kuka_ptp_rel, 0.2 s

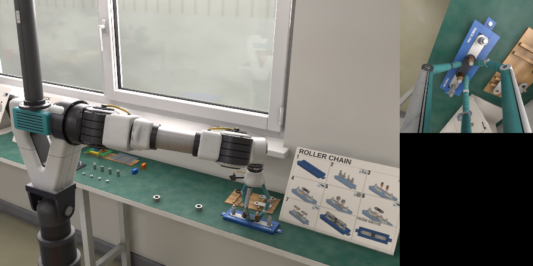R joints 75 77 -95 99 83 -69 27, 484 -535 29, 0 1 -100, 100 -8 0, 36, tips 0 -21 200, 22 13 199, -24 13 199. Torso joints 361. Base. Camera -847 -948 893, 84 41 -35, 44 -90 1

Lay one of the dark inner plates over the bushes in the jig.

GRIP(21.3)
SET_thumb({thumb_x 0.0, thumb_y -6.7, thumb_z 0.9})
SET_index({index_x 3.2, index_y 6.2, index_z 1.2})
SET_middle({middle_x -0.9, middle_y 6.4, middle_z 0.9})
